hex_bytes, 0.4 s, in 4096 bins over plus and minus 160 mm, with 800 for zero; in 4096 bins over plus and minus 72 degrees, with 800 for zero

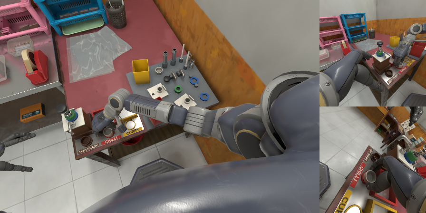R -250 722 219, -1 100 -2, -92 -2 -38, 41, tips 15 17 124, 24 73 126, 6 73 125, -10 42 56, -22 42 51. L -463 572 96, 55 79 26, 8 26 -96, 96, tips 15 12 123, 21 -106 124, 4 -106 125, -13 -107 122, -28 -104 102. Base. Head -22 64. Camera 764, 0 90 44, 100 0 0

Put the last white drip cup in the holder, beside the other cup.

6F66845D17FD7E18855497FF7887FF7FF8897FF7FD8968008027F886F80A7E1851800800800800800800000800800800800800800800800800800800800800800800800800800800800
